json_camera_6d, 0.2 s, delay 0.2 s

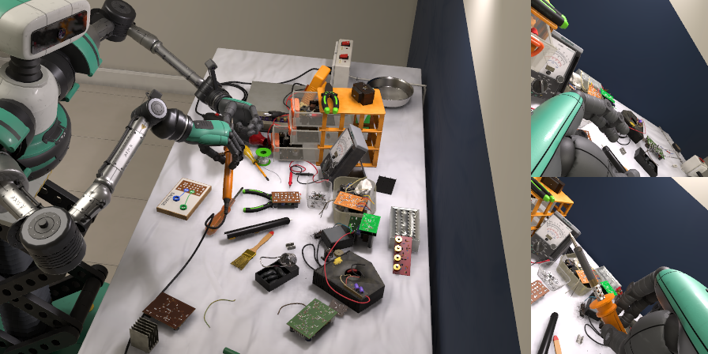R -86 -38 1617, 29 71 64, 92 -40 3, 11, tips 23 40 122, 21 69 127, 4 64 128, -12 52 121, -27 57 109. L -66 -123 1884, -5 66 -75, -100 -1 6, 38, tips 15 -20 125, 24 -74 125, 7 -73 125, -10 -41 66, -21 -39 60. Base. Camera 1181, 4 -80 -59
{"right": {"position": [-0.086, -0.038, 1.617], "rotation": [-0.274, -0.575, 0.771, 0.917, -0.398, 0.029], "gripper": 0.011, "thumb": [0.023, 0.040, 0.122], "index": [0.021, 0.069, 0.127], "middle": [0.004, 0.064, 0.128], "ring": [-0.012, 0.052, 0.121], "little": [-0.027, 0.057, 0.109]}, "left": {"position": [-0.066, -0.123, 1.884], "rotation": [-0.034, -0.750, -0.661, -0.998, -0.010, 0.062], "gripper": 0.038, "thumb": [0.015, -0.020, 0.125], "index": [0.024, -0.074, 0.125], "middle": [0.007, -0.073, 0.125], "ring": [-0.010, -0.041, 0.066], "little": [-0.021, -0.039, 0.060]}, "base": [0.000, 0.000, 0.000]}

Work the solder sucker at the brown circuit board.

{"right": {"position": [-0.105, -0.033, 1.583], "rotation": [-0.427, -0.588, 0.687, 0.787, -0.616, -0.039], "gripper": 0.000, "thumb": [0.022, 0.058, 0.114], "index": [0.021, 0.051, 0.122], "middle": [0.004, 0.059, 0.126], "ring": [-0.013, 0.052, 0.120], "little": [-0.027, 0.057, 0.109]}, "left": {"position": [-0.066, -0.123, 1.884], "rotation": [-0.034, -0.750, -0.661, -0.998, -0.009, 0.062], "gripper": 0.038, "thumb": [0.015, -0.020, 0.125], "index": [0.024, -0.074, 0.125], "middle": [0.007, -0.073, 0.125], "ring": [-0.010, -0.041, 0.066], "little": [-0.021, -0.039, 0.060]}, "base": [0.000, 0.000, 0.000]}
